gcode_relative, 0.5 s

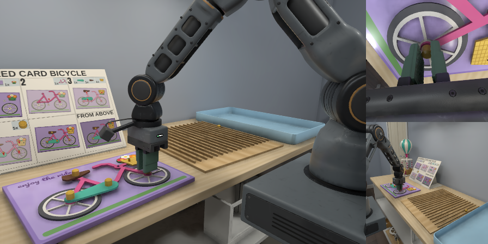R 416 261 44, 0 1 -100, 100 6 0, 14. Base. Camera -81 584 291, 73 -65 -23, -66 -75 2

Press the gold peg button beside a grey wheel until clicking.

G91 G1 X-0.2 Y1.2 Z1.7 A0.0 B0.0 C0.0 S24.5
